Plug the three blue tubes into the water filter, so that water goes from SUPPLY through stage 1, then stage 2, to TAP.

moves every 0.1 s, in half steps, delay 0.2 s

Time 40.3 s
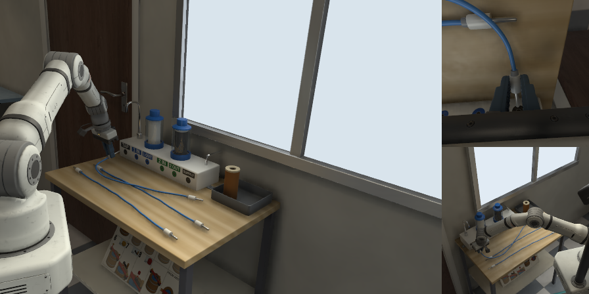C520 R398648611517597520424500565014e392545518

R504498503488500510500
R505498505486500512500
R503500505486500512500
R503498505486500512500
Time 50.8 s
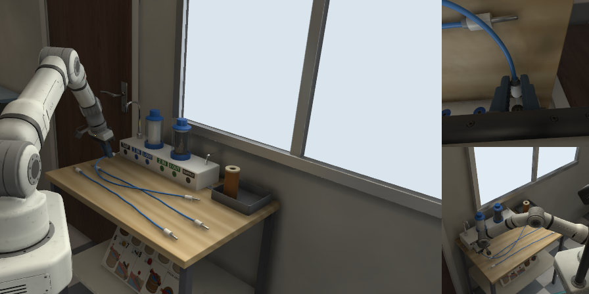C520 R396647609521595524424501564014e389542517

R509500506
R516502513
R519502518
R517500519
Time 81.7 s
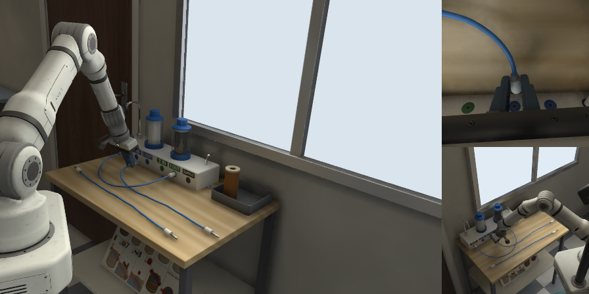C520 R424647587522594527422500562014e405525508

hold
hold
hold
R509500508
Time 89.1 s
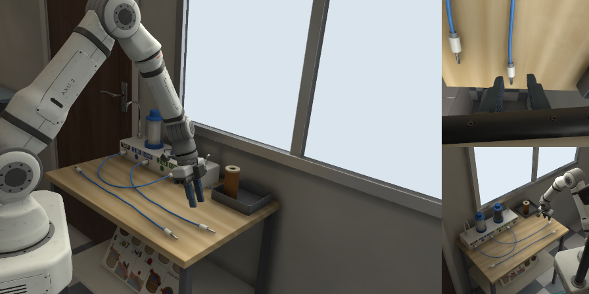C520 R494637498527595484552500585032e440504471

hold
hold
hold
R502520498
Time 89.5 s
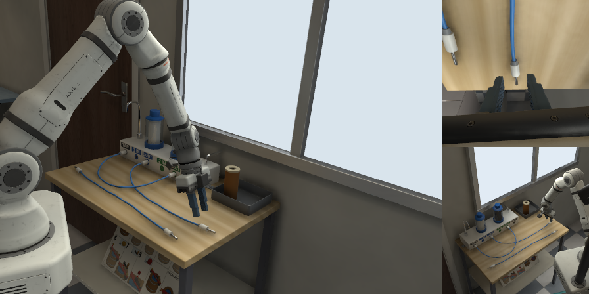C520 R496641495526595483556500583032e444507471

R505538495
R509544493
R509540493
R507530495
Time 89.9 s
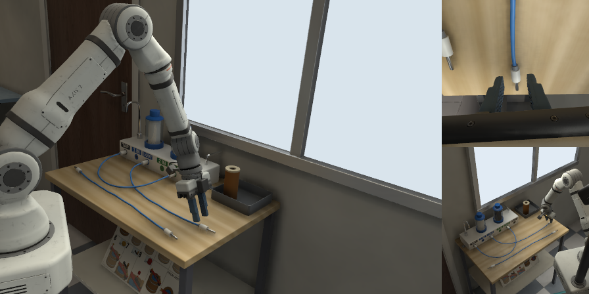C520 R496647495526595483556500583032e447510473

R505522495498502500500
R503510496
R500504498500500500500
hold
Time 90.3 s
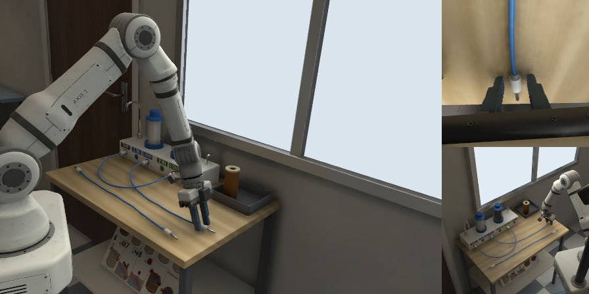C520 R498653493526595482557501582032e451515475

R500498500500500500468
hold
hold
hold
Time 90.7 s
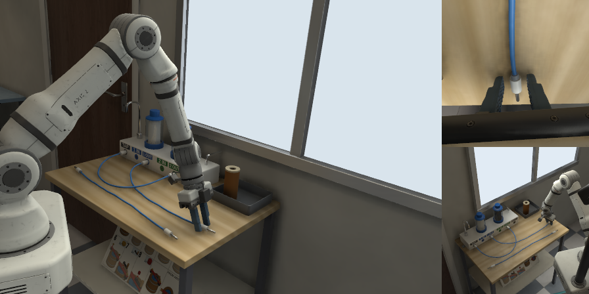C520 R498653493526595482557500582025e451515475

hold
hold
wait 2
R498476502500494500500
R492452509500488500500
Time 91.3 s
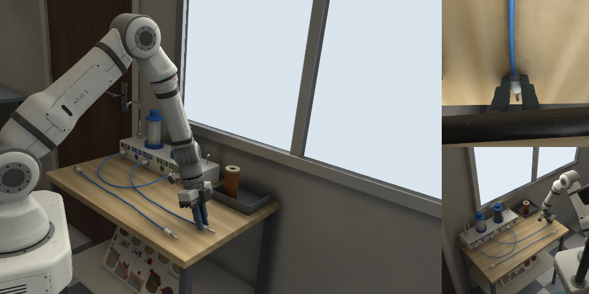C520 R498653493526595482557500582014e451515475

R479442525500478500500
R466448543500468500500
R455464559500464500500
R448480568500464500500
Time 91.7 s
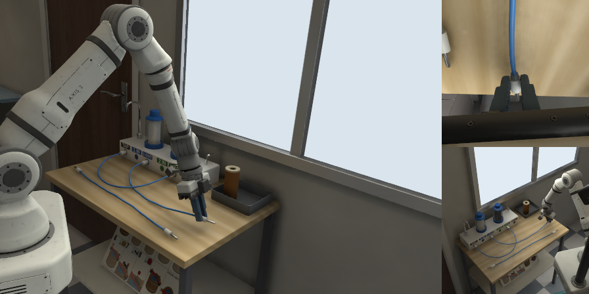C520 R496645496528595485548500587014e446509473

R445490574500464500500
R445496574500464500500
R445500572500464500500
R443500571500464500500
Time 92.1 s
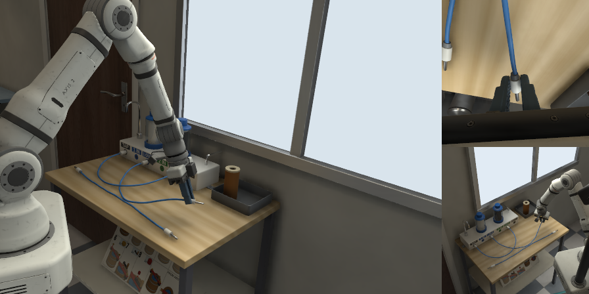C520 R484639512532595493520500598014e434505477

R443500573502464500500
R443500571502462500500
R445500572500462502500
R443500571500464502500
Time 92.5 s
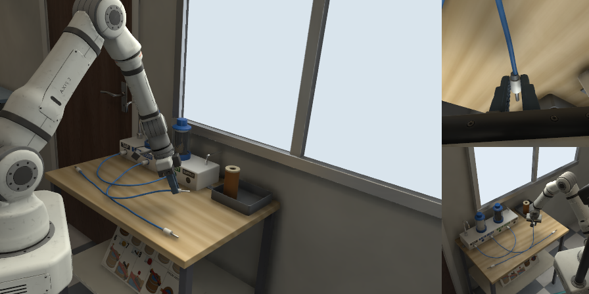C520 R471639528532595503492500600014e427506483

R443500571500464500500
R443500571500464500500
R443500571502464500500
R443500571502464500500
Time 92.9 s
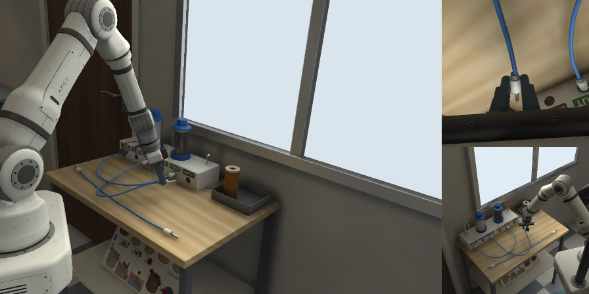C520 R458639543530595511464501593014e420508488

R445500574500462500500
R448504574500464500500
R457514572500466500500
R470520568500468500500
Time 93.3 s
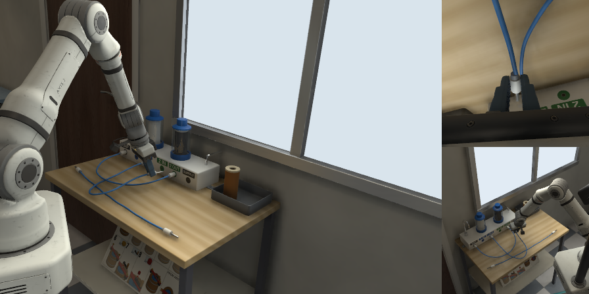C520 R446640559526595519440501580014e415511494

R489526553502476502500
R506526534502486502500
R509516516
hold
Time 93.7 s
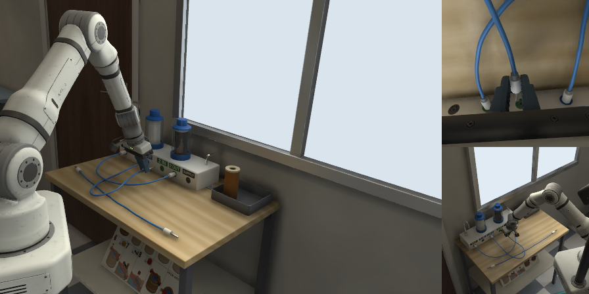C520 R441645572521595524425500566014e415518501

R500498500500500498500
hold
R500500500
R500502500
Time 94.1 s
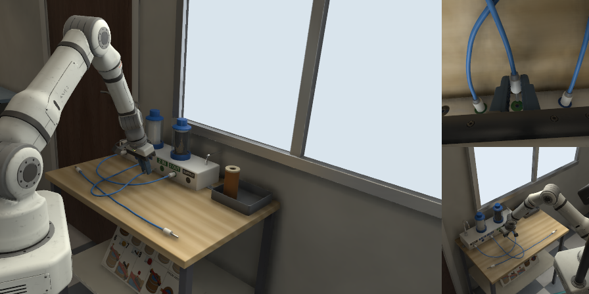C520 R442646573521595524424500565014e415519501

R509506508500500502500
R518510515
R519508518
R517502519
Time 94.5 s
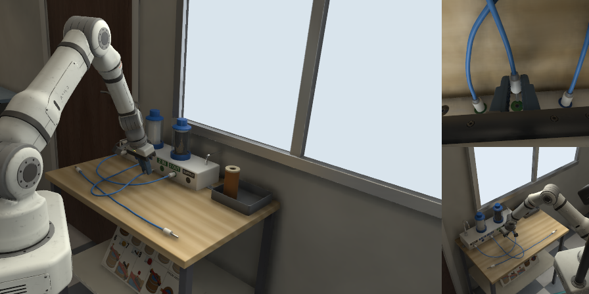C520 R443647574520595524424500565014e416521502

R517498519
R519498520
R515498517
R512500512
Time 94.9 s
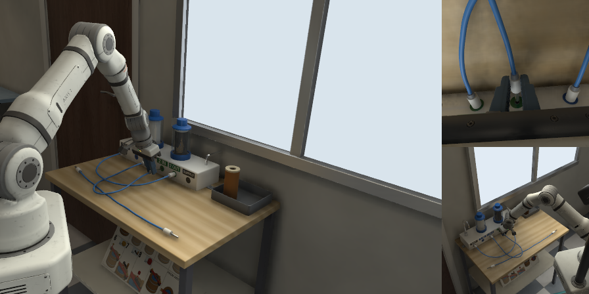C520 R447647579520595524424500565014e418524504

R507500507
hold
hold
R510500512
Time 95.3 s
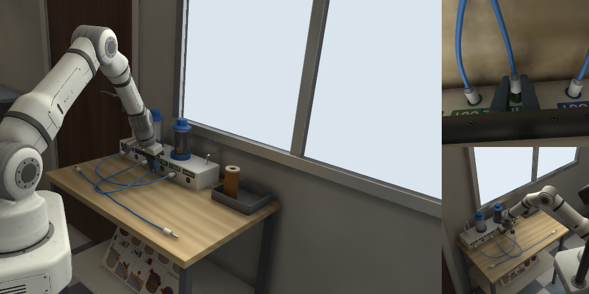C520 R448647580520595524424500565014e419525504

R513498517
R515498517
R512498514
R513498517505500497500
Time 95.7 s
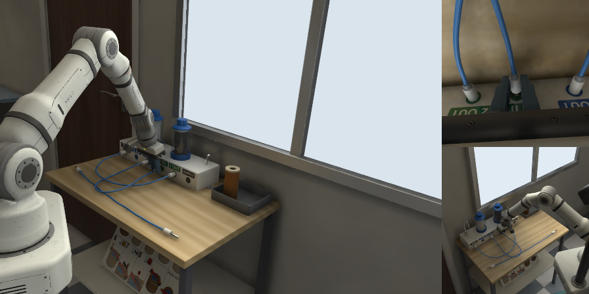C520 R449647581519595523424500564014e419526505

R515498517
R517498519
R519498522
R521498522
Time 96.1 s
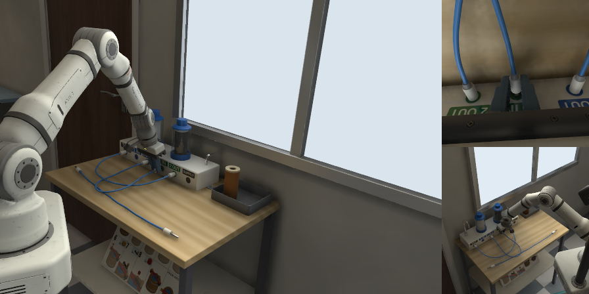C520 R450647582519595523423500564014e420526505

R520498524
R522498524
R519498522
R519498522
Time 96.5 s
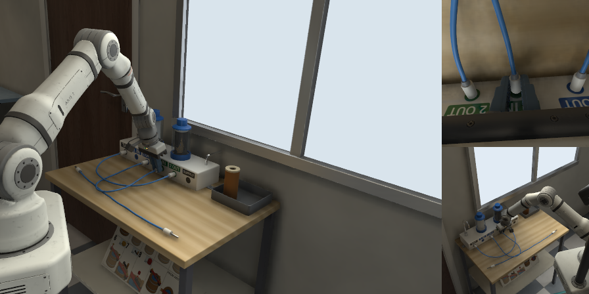C520 R451647583519596523423500564014e420527506

R521498522
R521498522
R521498522
R520498524
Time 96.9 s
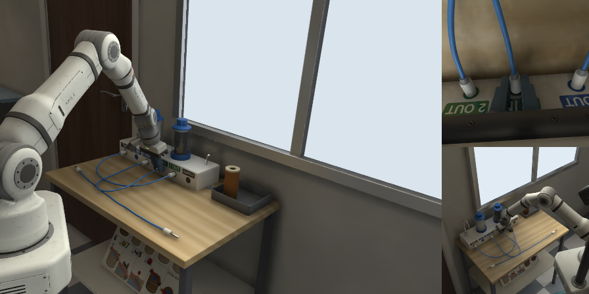C520 R451647584519596523423500564014e421528506

R522498524
R522498526
hold
hold
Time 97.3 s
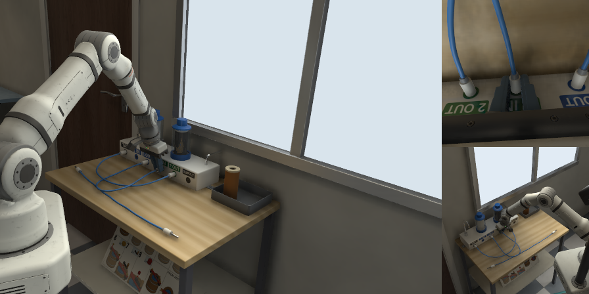C520 R451647584519596522424500564014e421528506

R515498517
R508498510
R502498502
R498498498
R497498495
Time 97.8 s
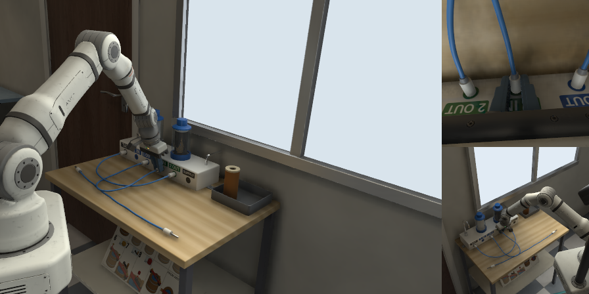C520 R451647584519596523424500565014e421528506

R497498495500500498500
hold
hold
R498498498500500500518
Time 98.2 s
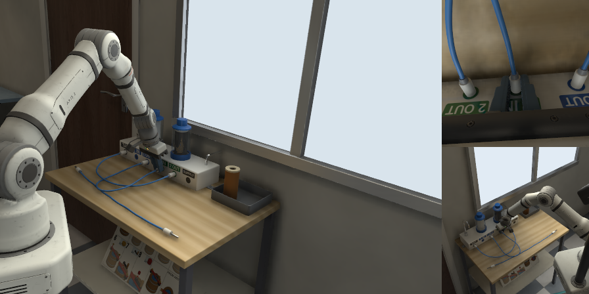C520 R451647584521595525424500565014e420527505

hold
hold
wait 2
R500500500
hold
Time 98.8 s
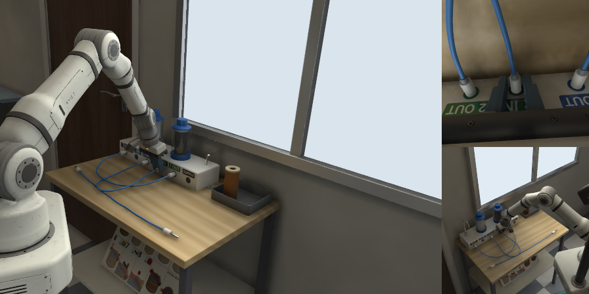C520 R451647583521595525424500565030e420527505

hold
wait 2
R487478494500496500500
R473458489500490500500
R457458490500480500500
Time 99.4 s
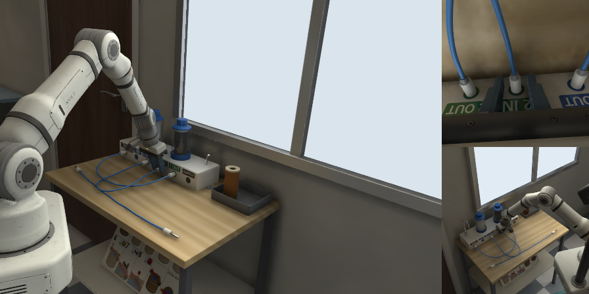C520 R451647584521595525424500565032e420527505

R446472493498468500500
R442482496500464500500
R438486497500462500500
R436490497500462500500
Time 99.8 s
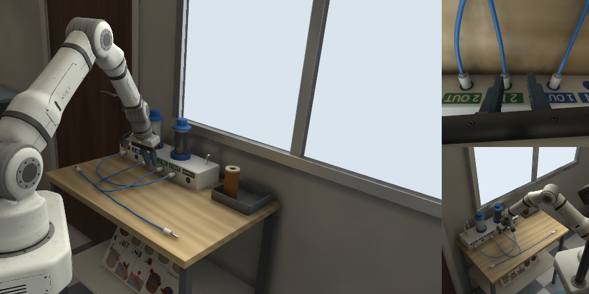C520 R441639581516595528413500549032e415518500

R436494497500462500500
R435496499500462500500
R436496497500462500500
R434496497500462500500
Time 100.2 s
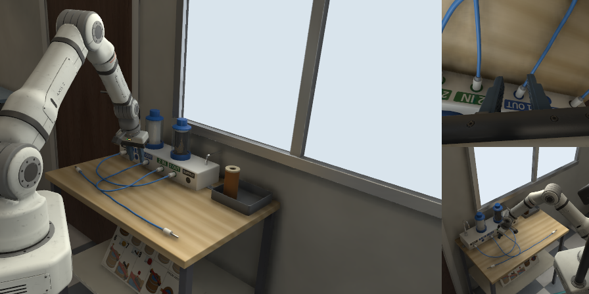C520 R427637580508595531403500522032e410515499

R434496497500462500500
R435496499500462500500
R436496497500462500500
R434496497500462500500
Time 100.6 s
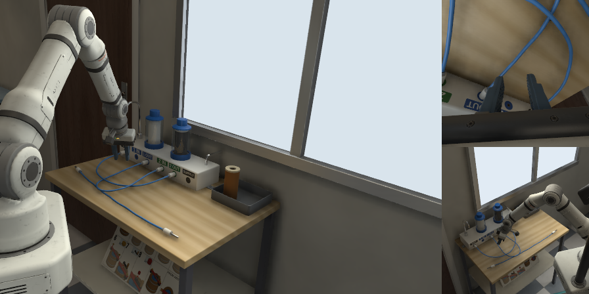C520 R413636580498595532400501494032e405513498

R434496495500462500500
R436496497500462500500
R436496497500462500500
R436500497500462502500
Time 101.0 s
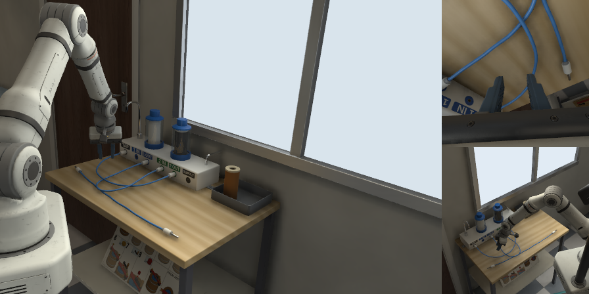C520 R400636579491595531405501469032e401512497

R436504495500462502500
R440510496500464500500
R445516499502468500500
R461526501500474500500
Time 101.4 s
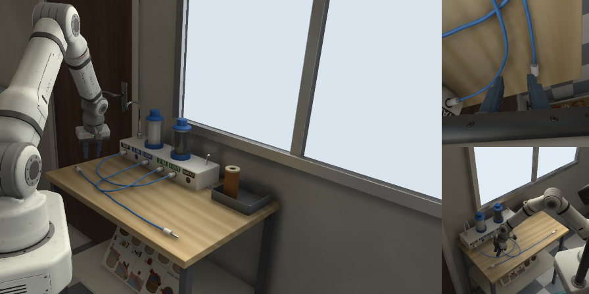C520 R385636577481595526420500440032e395513499

R479530502500482500500
R491520503500490502500
hold
hold
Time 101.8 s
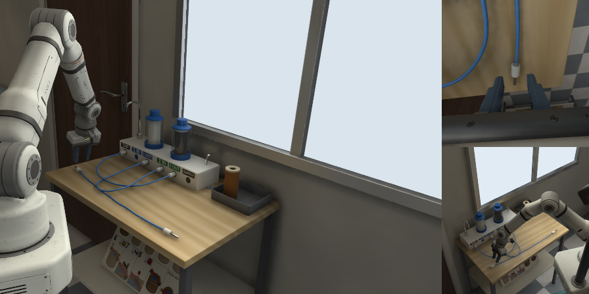C520 R378641578477594523431501428032e393517502

hold
R495516505500512500500
R490534510502522500500
R488542512502522500500
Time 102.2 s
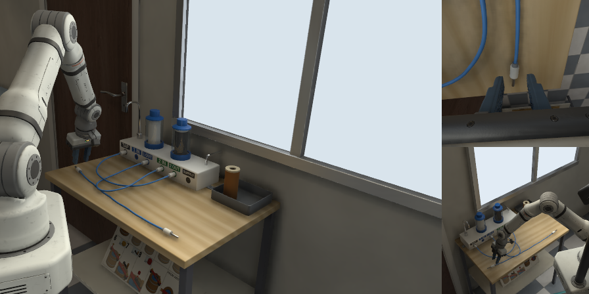C520 R377642578476594523431500428032e393518503

R492540511500516500500
R494530509500510500500
R495524507
R495512503
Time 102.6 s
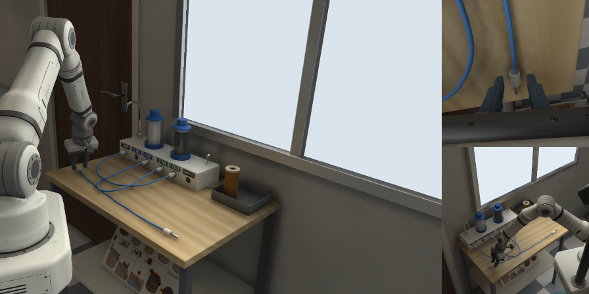C520 R375651580480594526421500438032e391524507

hold
R500500500
R500500500500500500468
hold
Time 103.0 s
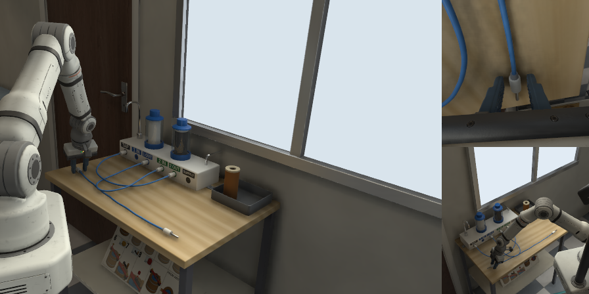C520 R374653581480594527421500439032e390525508

hold
hold
hold
hold
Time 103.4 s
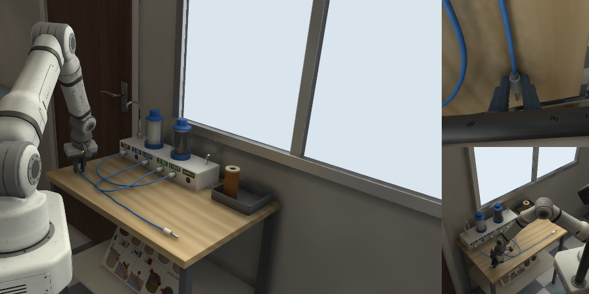C520 R374653581480594527421500439014e390525508

hold
hold
R502480500500506500500
R504464501500512500500
R508458501500522500500
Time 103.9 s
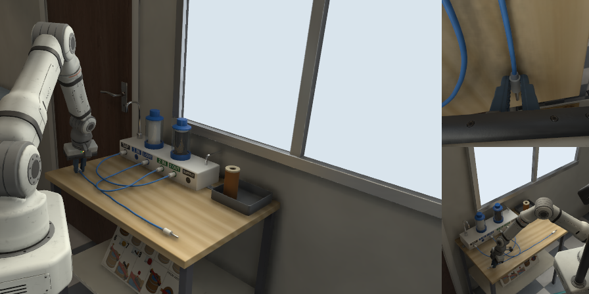C520 R375652581480594527420500441014e390524507

R515462505500530500500
R525466510500536500500
R532472514500538500500
R538480515500538500500
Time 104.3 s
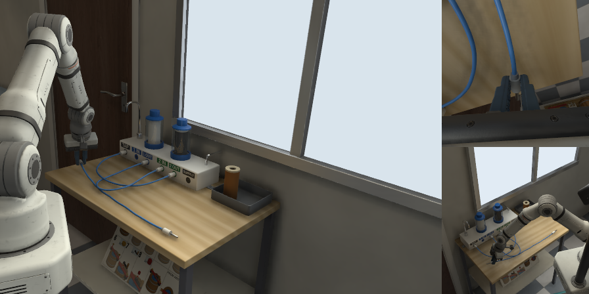C520 R377644582485594530411500455014e390519504

R540486517500538500500
R542490517500538500500
R542496515500536500500
R542498517502536500500
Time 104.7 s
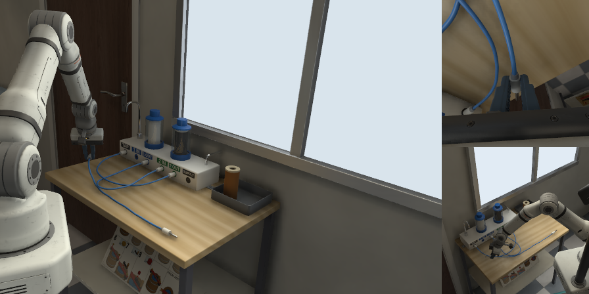C520 R385640586494594533402500483014e392517502

R544500518502538500500
R542502517500538500500
R542504517500538500500
R542506517500538500500
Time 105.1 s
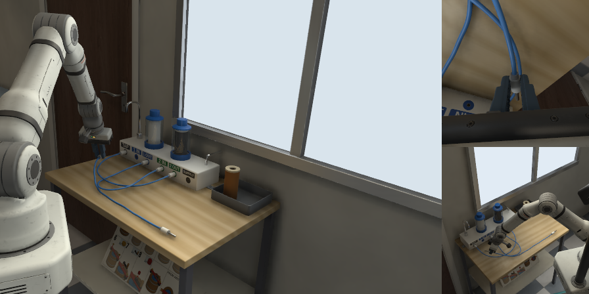C520 R395640589504594534401500510014e394519503

R542506517500538500500
R539508519500538500500
R537512519500538500500
R531516518500536500500
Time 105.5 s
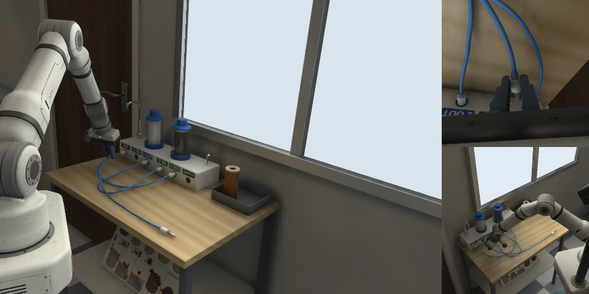C520 R405642594514594531409500541014e396524507

R527518517500532500500
R522518516502524500500
R516516513502518500500
hold
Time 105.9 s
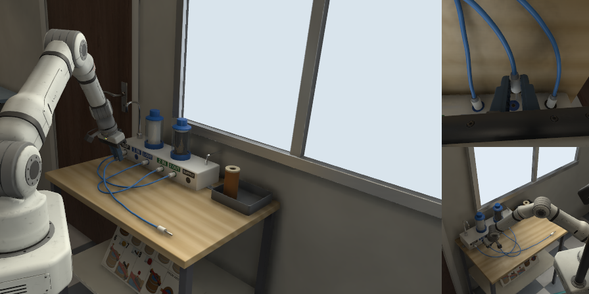C520 R411646598521594527421500562014e397530511

R502502502
hold
hold
R509502508
